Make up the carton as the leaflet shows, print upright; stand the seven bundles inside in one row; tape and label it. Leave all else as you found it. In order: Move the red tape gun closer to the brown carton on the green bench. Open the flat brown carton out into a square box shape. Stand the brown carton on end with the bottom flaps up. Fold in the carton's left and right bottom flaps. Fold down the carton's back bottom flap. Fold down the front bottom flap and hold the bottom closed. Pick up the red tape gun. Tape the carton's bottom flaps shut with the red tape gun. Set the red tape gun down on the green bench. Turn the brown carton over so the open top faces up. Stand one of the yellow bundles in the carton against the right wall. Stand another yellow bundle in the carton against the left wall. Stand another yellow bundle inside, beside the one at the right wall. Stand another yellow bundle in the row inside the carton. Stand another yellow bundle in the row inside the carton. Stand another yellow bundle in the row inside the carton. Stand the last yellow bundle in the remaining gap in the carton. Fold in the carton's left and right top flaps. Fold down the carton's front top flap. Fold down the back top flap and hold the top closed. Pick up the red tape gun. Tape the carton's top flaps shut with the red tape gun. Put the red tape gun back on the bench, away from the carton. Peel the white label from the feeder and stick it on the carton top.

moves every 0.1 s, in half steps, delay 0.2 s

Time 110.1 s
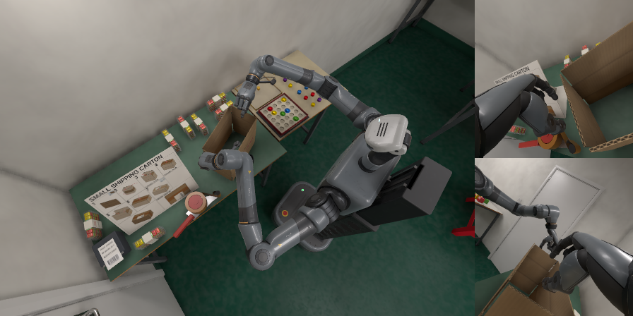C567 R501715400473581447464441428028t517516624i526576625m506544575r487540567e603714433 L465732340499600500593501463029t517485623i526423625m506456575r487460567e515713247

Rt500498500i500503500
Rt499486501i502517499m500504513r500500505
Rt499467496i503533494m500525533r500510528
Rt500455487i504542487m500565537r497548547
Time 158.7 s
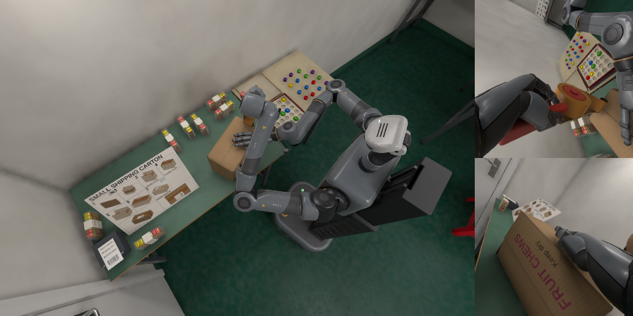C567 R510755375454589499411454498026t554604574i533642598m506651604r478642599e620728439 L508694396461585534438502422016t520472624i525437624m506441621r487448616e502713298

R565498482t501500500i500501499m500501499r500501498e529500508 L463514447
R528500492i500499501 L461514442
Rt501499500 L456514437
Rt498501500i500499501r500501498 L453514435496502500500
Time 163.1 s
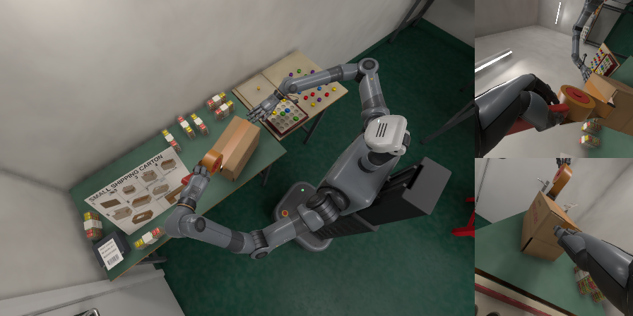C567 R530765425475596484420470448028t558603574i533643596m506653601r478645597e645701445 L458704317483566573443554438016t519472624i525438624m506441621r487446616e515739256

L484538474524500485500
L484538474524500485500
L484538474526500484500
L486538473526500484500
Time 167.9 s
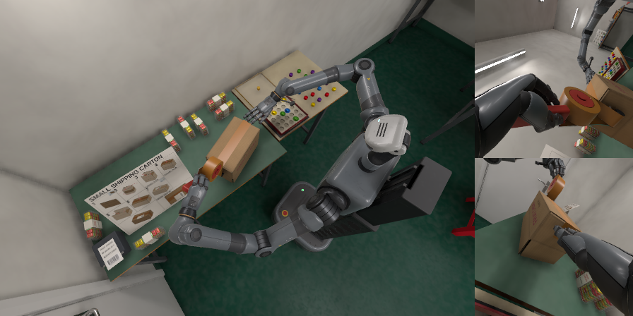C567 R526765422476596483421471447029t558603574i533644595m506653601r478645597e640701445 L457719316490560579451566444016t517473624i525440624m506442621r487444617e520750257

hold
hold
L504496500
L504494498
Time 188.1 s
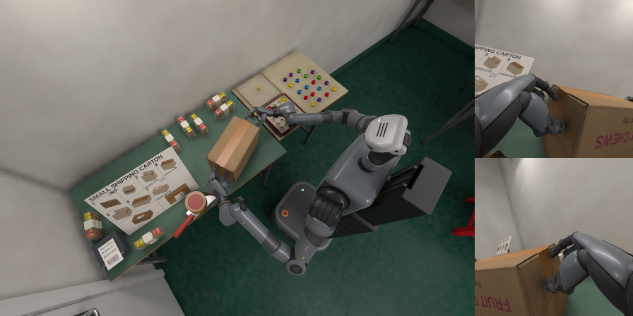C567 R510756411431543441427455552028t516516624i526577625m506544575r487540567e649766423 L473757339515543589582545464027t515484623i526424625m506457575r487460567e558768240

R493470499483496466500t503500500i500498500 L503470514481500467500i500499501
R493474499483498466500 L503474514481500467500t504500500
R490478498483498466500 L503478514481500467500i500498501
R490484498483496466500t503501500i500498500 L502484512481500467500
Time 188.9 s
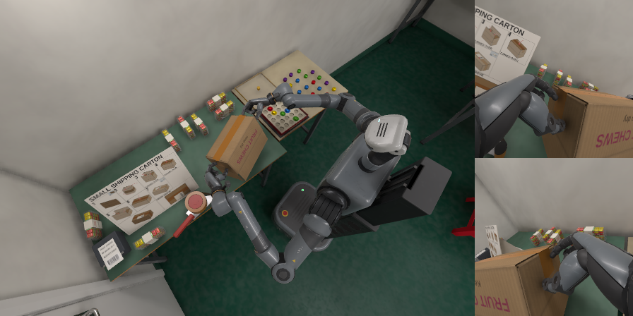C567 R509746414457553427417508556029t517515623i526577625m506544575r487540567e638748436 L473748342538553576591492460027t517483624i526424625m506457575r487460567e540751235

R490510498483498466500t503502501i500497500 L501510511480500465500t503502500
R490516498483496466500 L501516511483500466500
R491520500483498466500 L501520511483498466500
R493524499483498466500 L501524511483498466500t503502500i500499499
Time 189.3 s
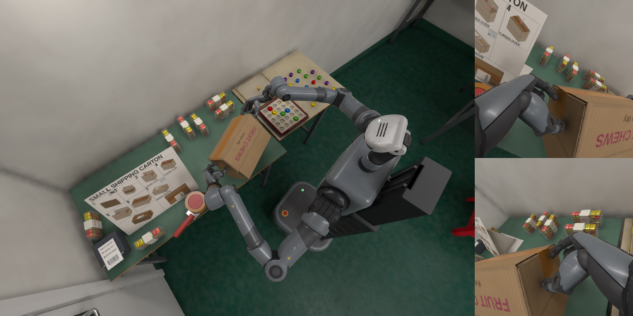C567 R508748416470552420422536552028t517515624i526576625m506544575r487540567e631741438 L473749343551551569586464464027t517483623i526423625m506457575r487460567e531743237

R493530499483498466500 L501528511481498467500
R493536499483498466500i500499499 L501534511481498467500
R493538499484498465500 L500538509483498466500t503501501
R493542499484500465500t503499499 L500544509483498466500t502500501
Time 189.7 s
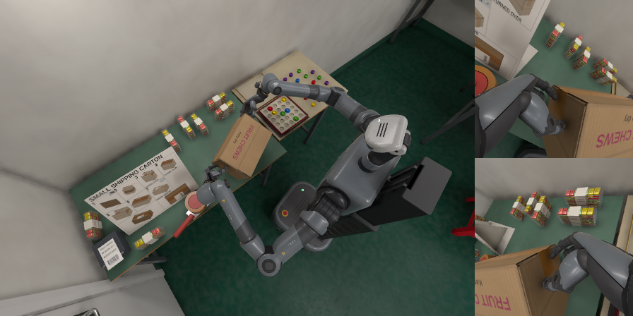C567 R507754417484546412434561544026t517517624i526575625m506544575r487540567e622737437 L473755344563546563574439471028t517484623i526423624m506457575r487460567e524738241

R493548499484500465500i500501500 L502546508481498467500t501495500i500504500m500500499r500500499
R494550501484498465500i500502501 L502550508481498467500t501491499i499508499m500500497r500500497
R494548501485498467500t503497501 L500548509483498468500
R496530497492500480500 L501530506490498480500t501496500i500505500m500500497r500500497
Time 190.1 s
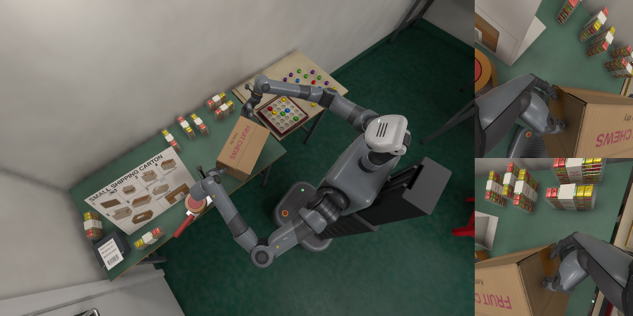C567 R506763418496536407451581534025t517518623i526575624m506544575r487540567e611735433 L473764345573536558556419481025t516482623i526424624m506457574r487460566e519738249

R500510496498500492500t501497501i500501500 L503512501t501501500i500499501m500500497r500500497
R504500500503498496500 L501502493496502502500t500503501i500495502m500500497r500500497
R506498511505494497500 L495500487495506503500t500504500i500495501r500499498
R507500523507490496500t500500499 L484498479493510504500t500504501i501496501m500500505r500500505
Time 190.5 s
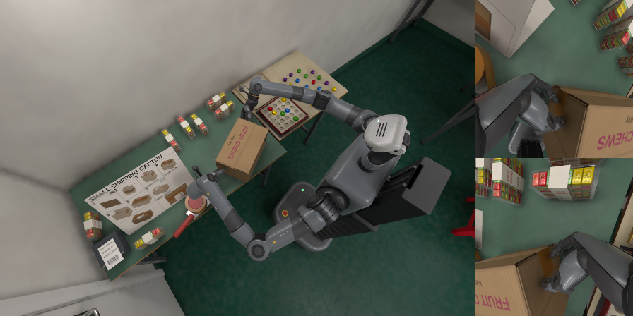C567 R506769419500531405462588528029t518515624i526577625m506544575r487540567e603733429 L473770346577531556546412486017t517478623i526431624m506457570r487460562e516740254

R510500528509486495500t498501500 L483498475491512505500t500505500i500496500
R507498519 L489498483493508504500
R503498505504496498500 Lt500502500i500498500
L502500499500502500500
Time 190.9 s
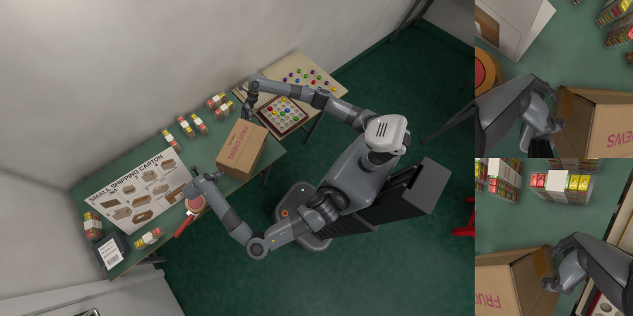C567 R508769423508535407462588529029t519515623i526577625m506544575r487540567e599729427 L471770342579535550547413487024t517482624i526426625m506457573r487460565e515738255

hold
hold
R504498498507500521500 L504496498507500521500
R509494495514500545500 L509492495513500543500
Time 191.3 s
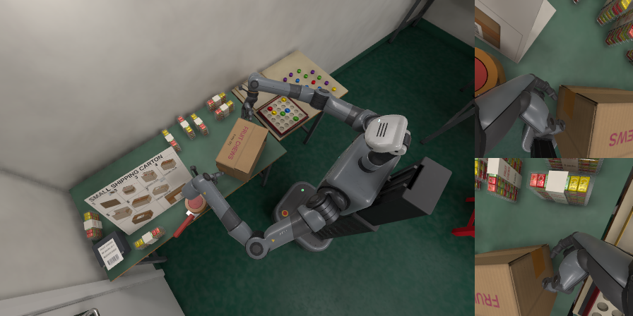C567 R508768423510536407462587530028t517516624i526577625m506544575r487540567e598728426 L470770341580536548547413487027t517484624i526424625m506457575r487460567e514738256

R515490494519500553500e604546548 L517488493517500554500
R515490494518500556500 L517488494518500556500
R510492493518500556500 L514492493520500555500
R508494494518502556500 L512494494520502555500
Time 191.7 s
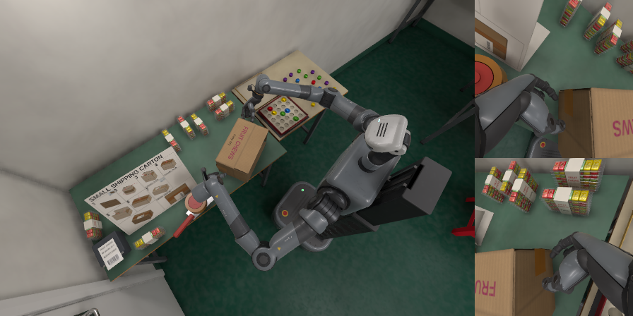C567 R509767423497548412437567539028t517516624i526577625m506544575r487540567e613735434 L472768340565555552572434479027t517484624i526424625m506457575r487460567e520737246

R511494494518502556500 L513494495518502556500
R512494494519500558500 L516494496518500556500
R511494494519500558500 L515494494520500555500
R509496495518500556500 L514496493520502555500
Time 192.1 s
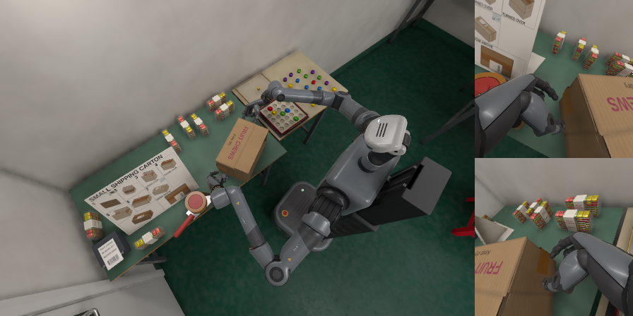C567 R511766422474554420417530547028t517516624i526577625m506544575r487540567e631745436 L473767339539570560592473472027t517484624i526424625m506457575r487460567e532738233

R509498495518502556500 L514498493520502555500
R509500495518502556500 L514498493521500557500
R509500495518500556500 L514500493520500557500
R509500495520500555500 L513502495519500553500
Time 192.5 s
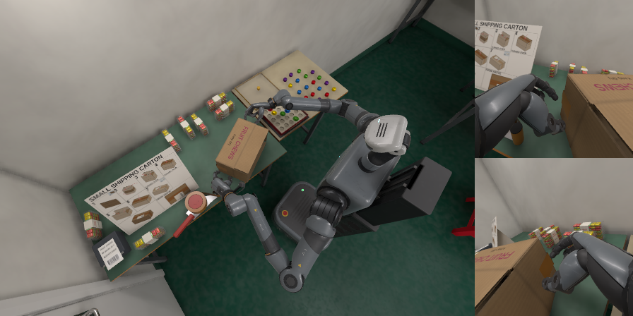C567 R512765422454551427413491548028t517516624i526577625m506544575r487540567e644756432 L475766338513571569595512470027t517484624i526424625m506457575r487460567e548747227

R504500500513502538500 L508504498514500536500
hold
L498504501501500502500
hold
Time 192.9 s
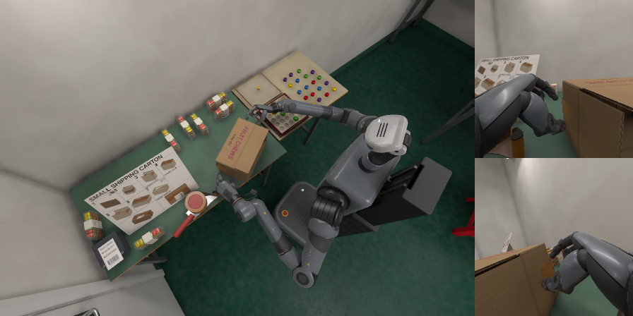C567 R513765421436539434424453545028t517516624i526577625m506544575r487540567e649765424 L477765337487562578583550474027t517484624i526424625m506457575r487460567e565760230

R499500498
R494502488495494503500 L505502513507504496500
R486502473488490506500 L511502526514510493500
R484502470487490505500 L509504527512510494500
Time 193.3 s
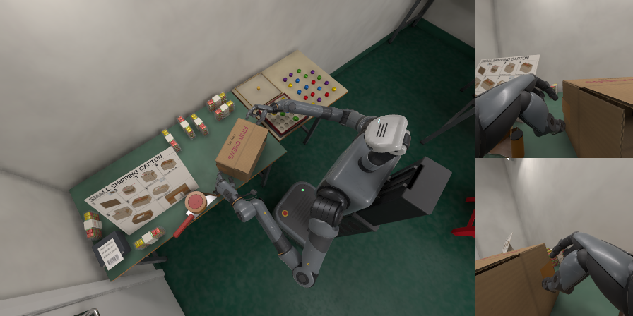C567 R513765421437539433424453545028t517516624i526577625m506544575r487540567e648766423 L477765337487561578583550474027t517484624i526424625m506457575r487460567e565761230

R488502477492494502500 L508502520507506496500
R494500489496498502500 L506500512504504498500
hold
hold
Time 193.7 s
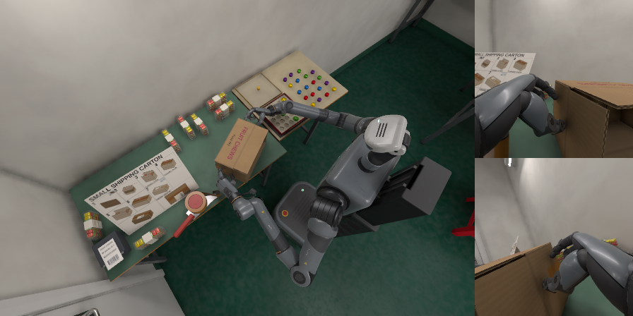C567 R510765416439532427423454544029t516515624i526577625m506544575r487540567e644769420 L479766342494556583583549474028t517484624i526422625m506457575r487460567e563760230

R492490493493500486500 L500488509493502486500i500503500
R491480496485500472500t502501500 L496474513485502472500i500504500
R490474498483500466500t503501500 L494470514483502466500
R489478497483500466500t504501500 L495474512483502466500
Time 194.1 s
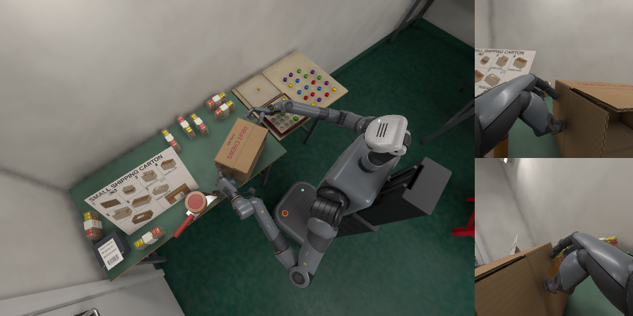C567 R510763416442533425420461545029t515515624i526577625m506544575r487540567e644767422 L479764342498558582587541472028t516484624i526422625m506457575r487460567e561759230

R489478497484500465500e484446540 L495476512483502466500i500504500
R489484497484500465500t504502500e481452532 L493480513484502465500
R487488497484500465500t505502500 L493484513484502465500
R488492499483500464500 L493488513483502466500t501499500
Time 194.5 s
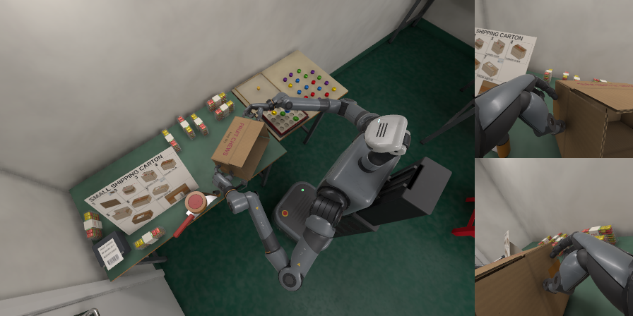C567 R509759417451537421413488548029t515515623i526577625m506544575r487540567e643755432 L477759343514566574594514469029t516485624i526422625m506457575r487460567e548749228

R488494499483500464500i500499500 L493492513483504466500i500504499
R490500498483500464500 L493496513484502465500
R489504497484500465500 L495502512485502467500
R490508498484500465500t504502500 L494506510483502466500
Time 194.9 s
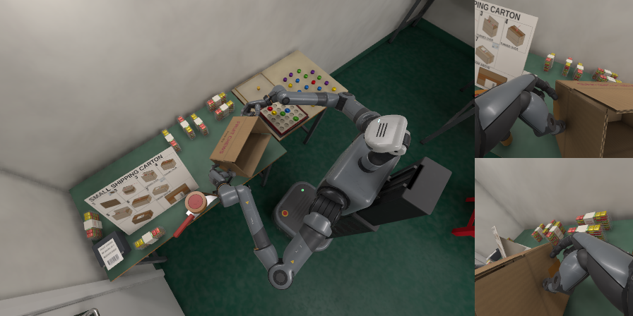C567 R507757419461539416414517548028t516516623i526577625m506544575r487540567e637747436 L475758345532568566594486468029t517485624i526423625m506457575r487460567e535737230

R490512498484500465500 L494510510483502466500t502497500
R488518499485500463500 L494514510484502465500
R488522499485500463500 L494520510484500465500
R490524498486502464500 L494524510484500465500t502497500
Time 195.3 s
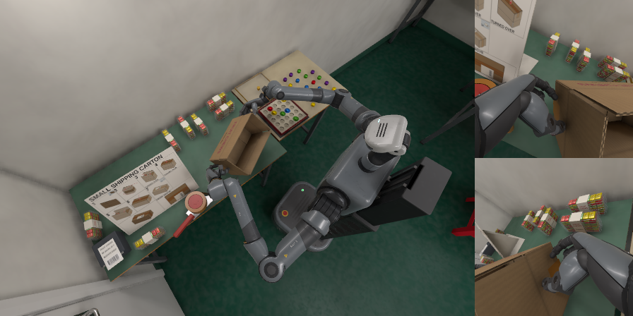C567 R506759419471537412421543544028t517516623i526577625m506544575r487540567e630742438 L474760346550565557587459471029t516485624i526423625m506457575r487460567e526731237

R493528499484502465500 L494526510485502467500t502497500
R493530499483500464500 L496530509484502465500
R491534500486500464500t502500501 L496534509484500465500
R491538500486500464500 L496538509484500465500i500503501
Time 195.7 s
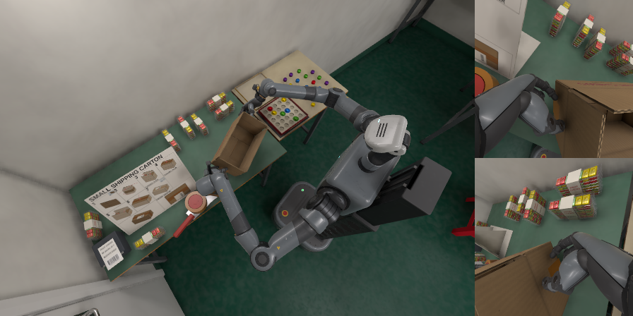C567 R504765420480532407436567537027t518517623i526577625m506544575r487540567e621739436 L472765347566556550573435477027t516484624i526424625m506457575r487460567e518731246

R493540499486500464500 L497542508484500465500i500502501
R496540500487502466500t501499500 L499542507484500470500t502499500
R496526497491502478500 L501526506490502480500i500500499
R498508496498500492500t501499500 Li500498500
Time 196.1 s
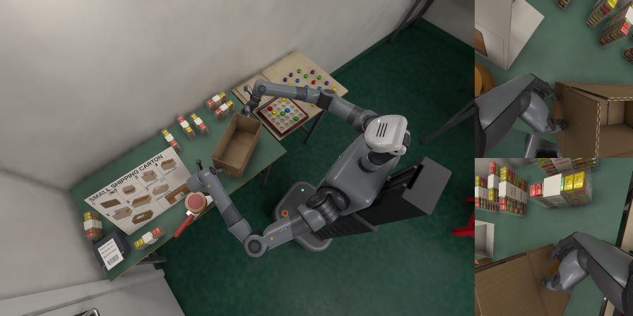C567 R503773421488525404456585527026t518517624i526576625m506544575r487540567e609736432 L471773348579543544553417486026t517484624i526426625m506457575r487460567e513735257

R501500502504498498500t501500500 L500506496497502499500t501493499i500497500
R504500512505496497500 L495504487496504502500i500496501
R507500526509490495500 L489502479493510504500t500493499
R509498531511486494500t499500500 L484498474489514506500t499500500i500498500
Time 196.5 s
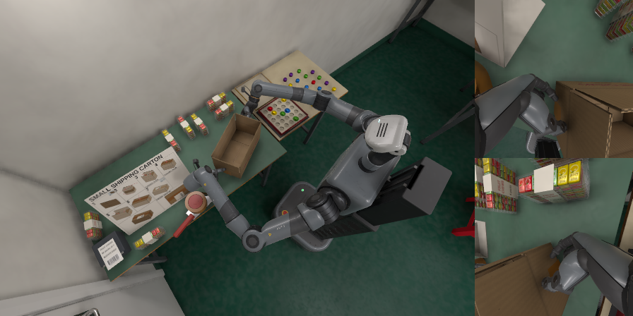C567 R504774421490523403461588525027t518516624i526576625m506544575r487540567e604734429 L471775347582540541548413488027t518485623i526426625m506457575r487460567e511736262

R507498519 L491498482493510504500t498502501
R504500507504498498500
Rt499500500
R500498500
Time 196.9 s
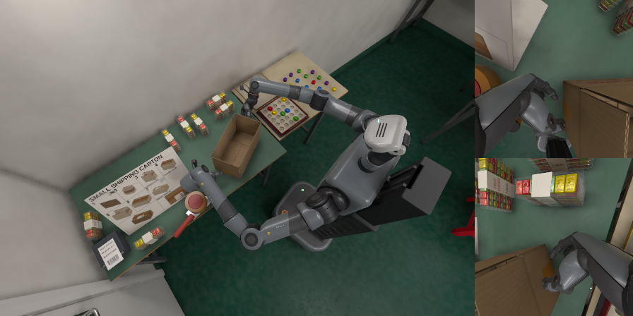C567 R505775426498528404461588527027t518516624i526576625m506544575r487540567e599730426 L468775343583544533550414489026t518482623i526423625m506457575r487460567e510735263

R501494502502500499500 L499496498
R506462511512500496500 L501472484
R510426520520500492500e516458526 L502444470
R514408522526500489500e507442523 L503430462
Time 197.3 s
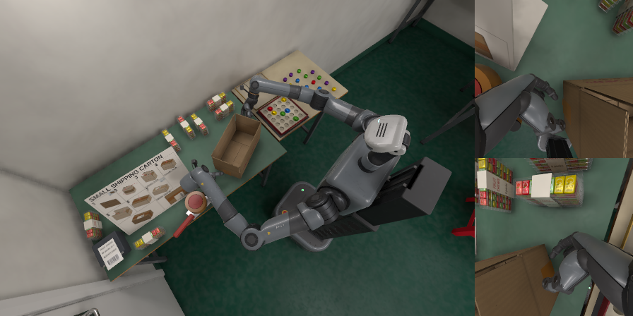C567 R506774426498529404462588528027t517516624i526576625m506544575r487540567e599730426 L469775343583544533550414489027t517484624i526423625m506457575r487460567e510735263

R514410522527500486500e502438512 L504428460
R510412524527500486500 L500432462
R510410524525500487500 L500432462
R512410523526498489500 L500432462
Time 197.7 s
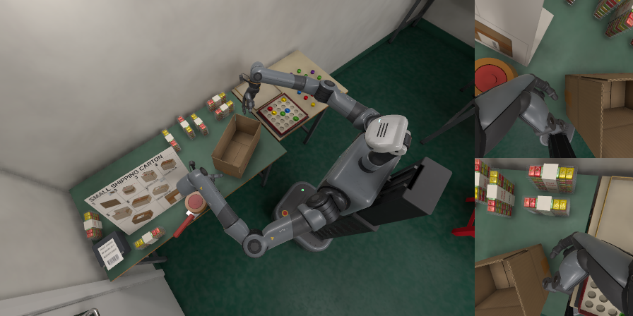C567 R508755432501548412470584545027t517516624i526576625m506544575r487540567e601719431 L469760334583544533550414489027t517484624i526423625m506457575r487460567e511728257

R512416523524498490500 L501434463
R507448514514500493500 L501458477
R502484504505500497500
hold
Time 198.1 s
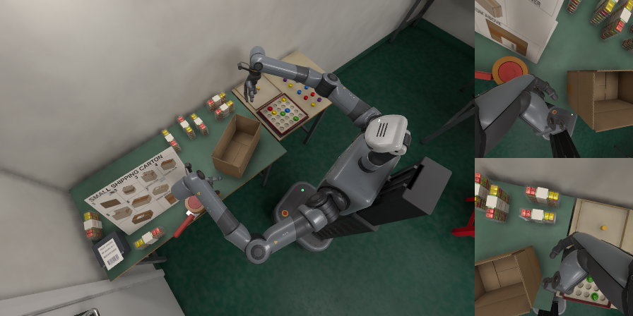C567 R511737437506562422476577560027t517516624i526576625m506544575r487540567e599706430 L469746326583545533550414489027t517484624i526423625m506457575r487460567e512721252

hold
hold
L502498499
R501498497 L502498499
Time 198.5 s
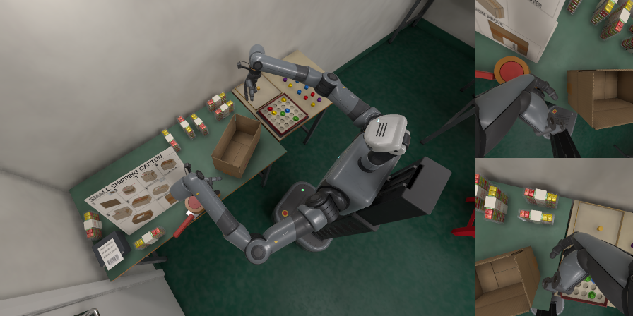C567 R511737437506563423477576560027t517516624i526576625m506544575r487540567e599705429 L469745326583544533550414489027t517484624i526423625m506457575r487460567e512721252

hold
hold
hold
Lt500503500i500496501m500500504
Lt500512501i501487502m500497521
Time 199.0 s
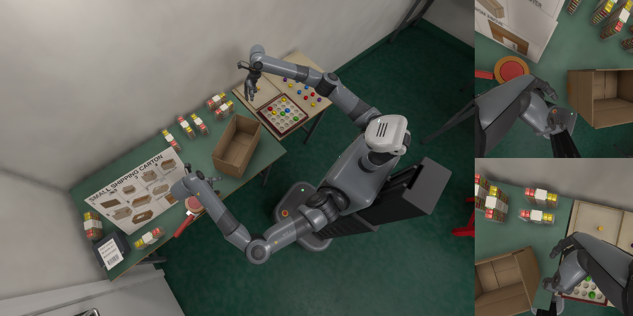C567 R511737437506563423477576560027t517516624i526576625m506544575r487540567e599705429 L469745326583544533550414489027t517484624i526423625m506457575r487460567e512721252

Lt500522500i502477500m500476542
Lt500525498i502477498m500444544
Lt500518497i502484497m500446529
Lm500462510
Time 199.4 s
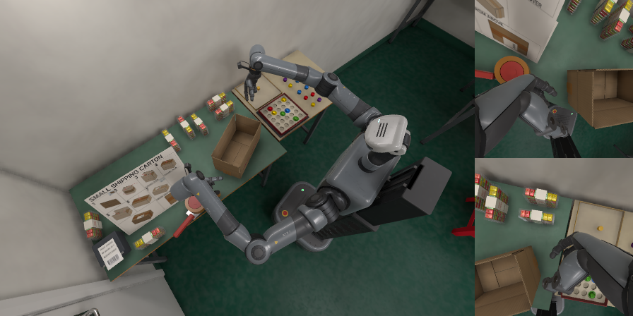C567 R511737437506563423477576560027t517516624i526576625m506544575r487540567e599705429 L469745326583544533550414489056t516499625i528406627m506447607r487460567e512721252

Li500497499m500481500
hold
Ri500501500
Rt500497501i500505501m500500504
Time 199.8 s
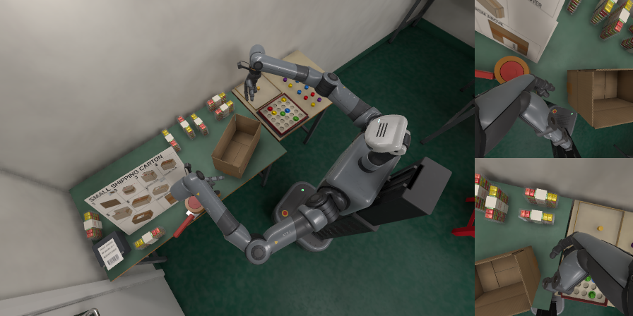C567 R511737437506563423477576560027t517516624i526576625m506544575r487540567e599705429 L469745326583544533550414489096t516512622i529394624m506396625r487460567e512721252

Rt500488501i501514502m500505522
Rt500478500i502520501m500529543
Rt500475497i502524497m500552543
Rm500553527
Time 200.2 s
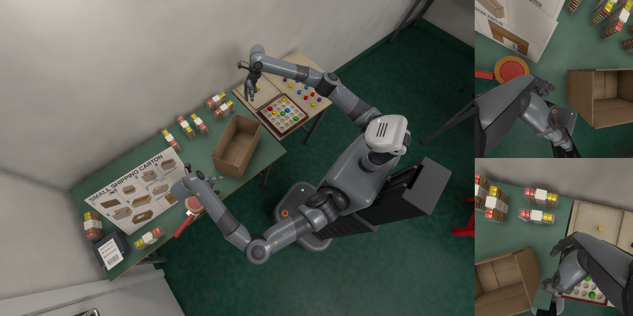C567 R511737437506563423477576560034t517513624i527582626m506544582r487540567e599705429 L469745326583544533550414489096t516512622i529394624m506393625r487460567e512721252

Rm500538508
Rt500496499m500519500
Ri500501500
hold
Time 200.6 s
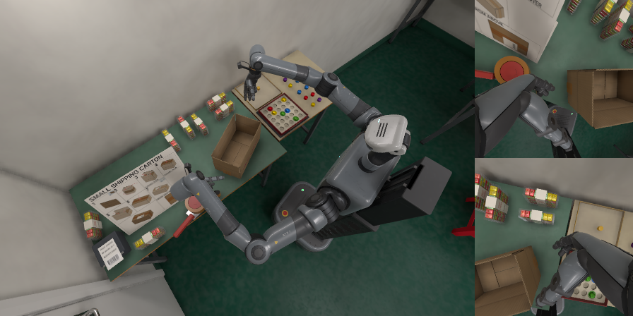C567 R511737437506563423477576560096t517488622i529605623m506601625r487540567e599705429 L469745326583544533550414489096t516512622i529394624m506393625r487460567e512721252

hold
hold
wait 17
R507462492 L509464509503506505500e502474495
R516428483 L523432522508512512500e501454493
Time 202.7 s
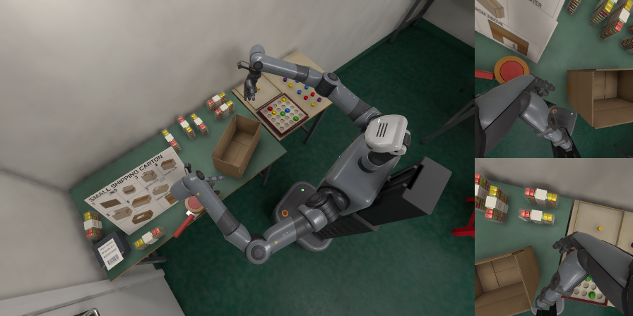C567 R511737437506563423477576560096t517487622i529606623m506607624r487540567e599705429 L469745326583544533550414489096t516512622i529394624m506393625r487460567e512721252

R534420469500500500500 L544434541516522521500
R546432458 L559456557521530527500
R548436453e550472528 L564470568521536532500
R548438453e552458523 L565478570522538534500
